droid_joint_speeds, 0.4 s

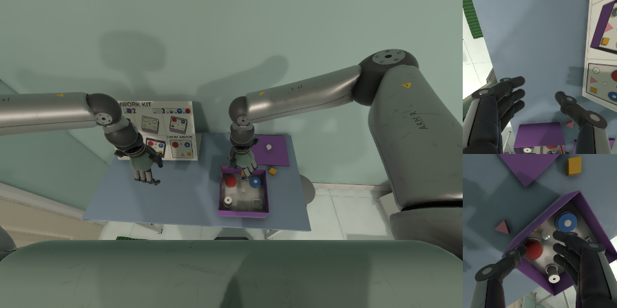R joints 96 13 -113 104 -69 2 -51, 444 -39 907, -3 -3 -100, -63 -77 5, 43, tips 0 -31 145, 23 30 147, 0 30 147, -23 30 147. L joints 110 59 -126 124 -68 -2 -41, 417 301 937, 0 -1 -100, 98 -21 0, 49, tips 0 34 145, 23 -33 146, 0 -33 147, -23 -33 147. Torso joints 788. Base. Head 0 56. Camera 126 2 1502, 56 0 -83, 0 -100 0

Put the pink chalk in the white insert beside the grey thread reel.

[-0.03, -0.07, 0.09, -0.22, -0.05, 0.08, 1.08, 0.60, 0.000, 0.000, 0.000, 0.000, 0.000, 0.000, 0.000, 0.000, 0.000, 0.000, 0.003, 0.000, 0.03, 0.01, 0.01, 0.02, -0.03, 0.03, 0.01, 0.60, 0.000, 0.000, 0.000, 0.000, 0.000, 0.000, 0.000, 0.000, 0.000, 0.000, 0.000, 0.000, -0.014, 0.000, 0.000, 0.000, 0.00, 0.00]
